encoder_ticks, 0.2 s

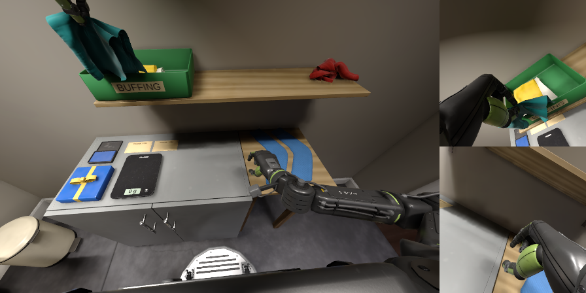R joints 41 62 -76 141 -11 -67 94, 416 -152 910, 45 22 -86, 89 0 46, 17, tips 15 24 124, 15 69 125, 6 43 74, -10 40 66, -21 39 60. L joints 153 44 -111 92 99 -79 46, 486 223 1339, 21 0 -98, -98 -2 -21, 0, tips 15 -40 122, 17 -55 123, 7 -45 63, -10 -43 56, -22 -42 51. Torso joints 413. Base. Camera 100 -6 1380, 67 -5 -74, -8 -100 0
2518,2756,1180,3651,1918,1291,3116,17,15,24,124,15,69,125,6,43,74,-10,40,66,-21,39,60,3785,2549,785,3096,3172,1152,2573,0,15,-40,122,17,-55,123,7,-45,63,-10,-43,56,-22,-42,51,413,0,0,2048

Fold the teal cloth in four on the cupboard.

2518,2756,1180,3651,1917,1291,3116,17,15,24,124,15,69,125,6,43,74,-10,40,66,-21,39,60,3784,2565,816,3140,3163,1126,2606,0,16,-45,121,17,-51,122,7,-45,63,-11,-43,56,-22,-41,52,413,0,0,2048
